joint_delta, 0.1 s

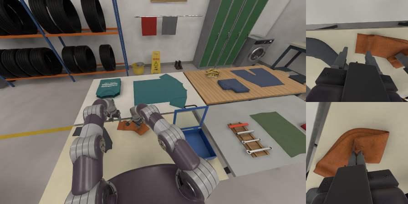R joints -25 76 6 55 0 44 71, 539 31 830, -1 -1 -100, -71 -70 1, 7. L joints 3 67 11 53 0 49 -16, 600 217 887, 1 1 -100, -23 -97 -1, 56. Torso joints 777. Base. Camera 24 -13 1655, 69 -12 -71, -18 -98 0

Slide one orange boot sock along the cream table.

R500499500501500501500501 B500500500
